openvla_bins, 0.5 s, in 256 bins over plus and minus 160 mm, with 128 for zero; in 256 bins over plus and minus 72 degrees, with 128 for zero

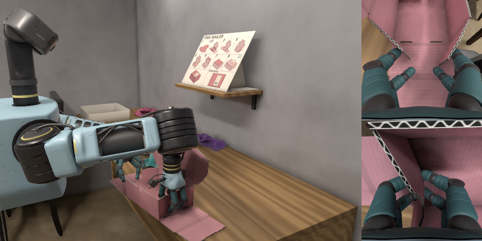R -27 294 971, 1 97 23, -63 -17 76, 0, tips 18 -8 128, 19 6 128, -19 6 128, -19 -8 128. L -188 225 1153, 47 79 -39, -78 17 -61, 83, tips 19 56 134, 19 -43 134, -19 -20 128, -19 30 131. Base. Camera 528, 0 -97 -24

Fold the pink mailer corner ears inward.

128 128 128 128 128 128 0 128 128 128 128 128 128 128 128 128 128 128 128 155 132 96 136 127 134 142 128 123 126 128 131 126 128 132 129 128 125 128 128 128 128
